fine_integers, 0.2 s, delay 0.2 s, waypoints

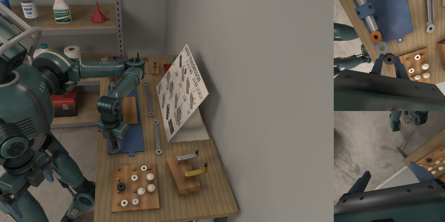R 339 -261 257, -1 0 -100, 0 100 0, 110. L 366 110 100, 2 9 -100, 100 -8 1, 31. Base. Camera 795 -545 928, -25 72 -65, 93 36 4
33884,-26061,25723,-13,-31360,63,11000,36579,11039,10024,-22605,-20973,-1147,3093,0,0,0

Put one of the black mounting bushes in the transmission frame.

33949,-26059,25706,-20,-31415,-10,11000,34136,12734,8177,-21809,-21499,-1197,0,-12,-14,0
